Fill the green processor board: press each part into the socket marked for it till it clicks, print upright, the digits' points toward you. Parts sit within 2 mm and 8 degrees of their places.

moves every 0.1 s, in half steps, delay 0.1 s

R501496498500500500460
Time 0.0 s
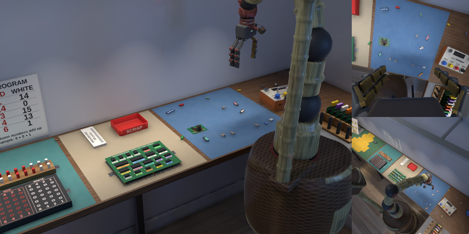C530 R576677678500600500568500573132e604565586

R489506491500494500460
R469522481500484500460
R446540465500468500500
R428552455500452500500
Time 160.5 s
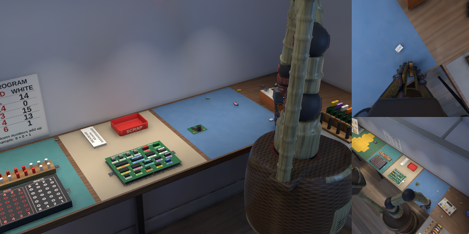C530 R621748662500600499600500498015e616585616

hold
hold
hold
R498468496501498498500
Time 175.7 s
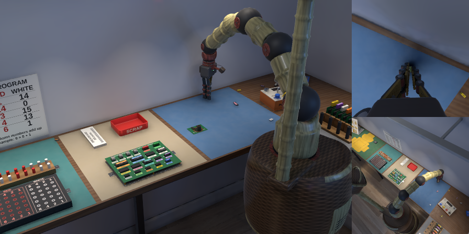C530 R542748739500600500554500584006e574623655

hold
R500496497500500500510
R500496497500500500507
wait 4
R501496496
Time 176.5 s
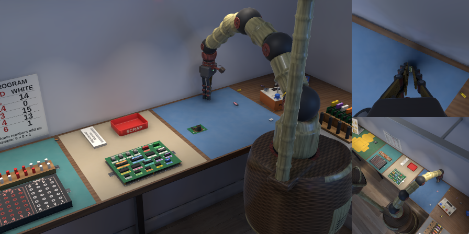C530 R542748739500600500554500584013e574623655

R501496496500502500500
R501496496498502499487
hold
hold
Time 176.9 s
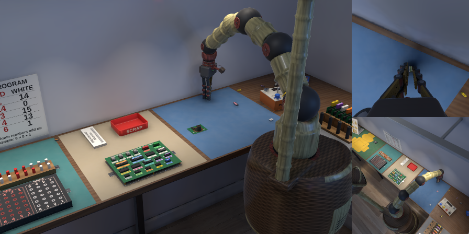C530 R542748739500600500555500584010e574623655

hold
hold
hold
hold
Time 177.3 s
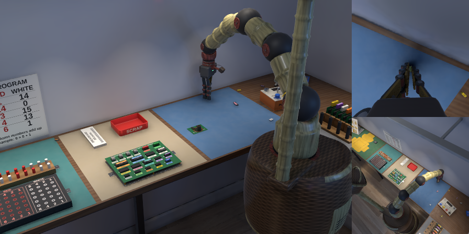C530 R542748739500600499555500584006e574624655

hold
hold
hold
R499468494
R496438489502504501500
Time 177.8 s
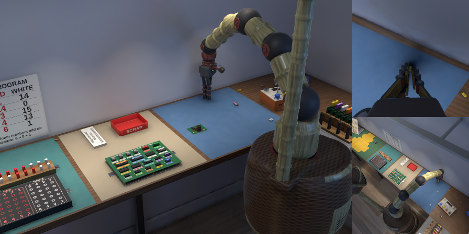C530 R542748739500600499555500584006e574624655

R482412462502514501500
R469414427500524500500
R453432399498532499500
R446456385498534499500
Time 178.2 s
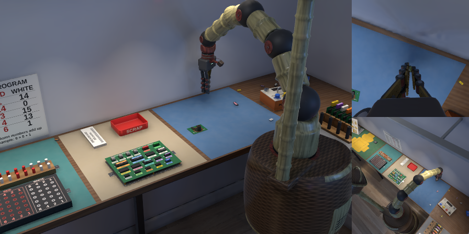C530 R538734733499600501562500579005e574612648

R444480381498536499500
R447490381497538500500
R445494379497540500500
R445496377497542500500
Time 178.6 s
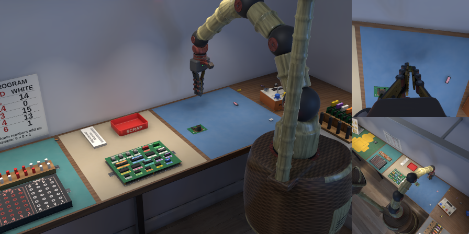C530 R527729710500600501579499561005e570600634

R444496378497544500500
R445498379499546502500
R446498382499546502500
R446498382497546500500
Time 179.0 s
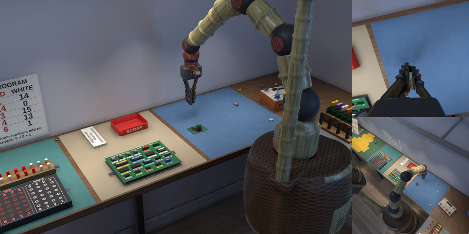C530 R516728686500600501594500535005e566593621

R446496385497546500500
R446496385499546502500
R448498382499546502500
R447498384499546502500
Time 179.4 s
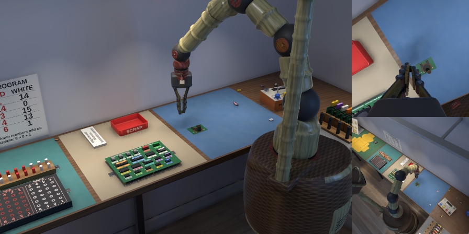C530 R504729663500600500600500504005e562589609

R447498384497548500500
R446498385497548500500
R447496384497546500500
R447496381499546502500
